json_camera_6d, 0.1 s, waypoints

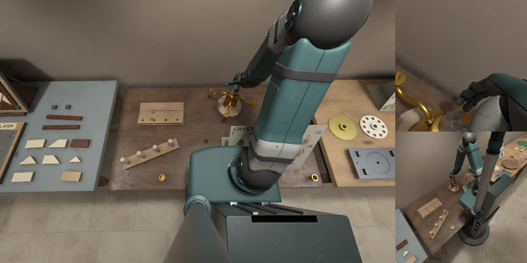R 200 -223 824, -6 42 91, 17 -89 42, 62, tips 15 8 125, 24 85 126, 6 85 125. Base. Head 0 69. Camera 873, 0 -36 -93
{"arm": {"position": [0.200, -0.223, 0.824], "rotation": [-0.984, -0.178, 0.019, 0.169, -0.890, 0.423], "gripper": 0.062, "thumb": [0.015, 0.008, 0.125], "index": [0.024, 0.085, 0.126], "middle": [0.006, 0.085, 0.125]}, "base": [0.000, 0.000, 0.000], "head": [0.000, 1.200]}

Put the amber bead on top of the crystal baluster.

{"arm": {"position": [0.200, -0.226, 0.816], "rotation": [-0.984, -0.178, 0.023, 0.171, -0.890, 0.422], "gripper": 0.062, "thumb": [0.015, 0.007, 0.125], "index": [0.024, 0.086, 0.126], "middle": [0.006, 0.086, 0.125]}, "base": [0.000, 0.000, 0.000], "head": [-0.002, 1.182]}
